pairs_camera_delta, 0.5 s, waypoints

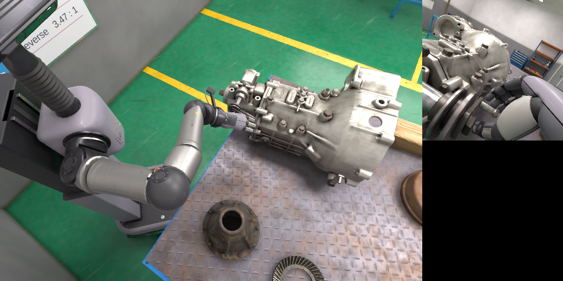R 124 -59 808, 51 15 85, 83 18 -53, 33, tips 13 16 104, 19 64 105, 4 61 105, -11 65 103. Camera 908, -6 -46 -89

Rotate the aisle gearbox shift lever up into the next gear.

position x=-36 y=-3 z=-58 rotation rx=-0.1 ry=-0.2 rz=+0.1 grip=+27 thumb thumb_x=+0 thumb_y=-14 thumb_z=+1 index index_x=-1 index_y=+13 index_z=+0 middle middle_x=-1 middle_y=+15 middle_z=+0 ring ring_x=+0 ring_y=+12 ring_z=-1
